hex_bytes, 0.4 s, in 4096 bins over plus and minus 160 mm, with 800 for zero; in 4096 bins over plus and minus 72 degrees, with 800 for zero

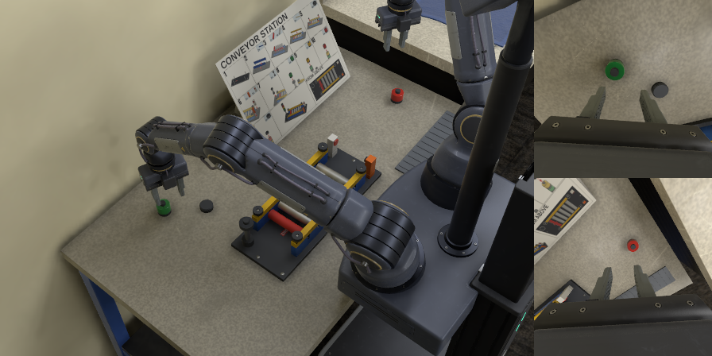R 310 1231 1480, 0 100 0, 96 0 28, 34. L -293 1363 1071, 1 100 0, 89 0 45, 54. Base. Camera 1447, -3 77 64, 100 3 0

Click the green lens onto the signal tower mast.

800800800800800800B178EB75A89D7FD8007DA831800800800
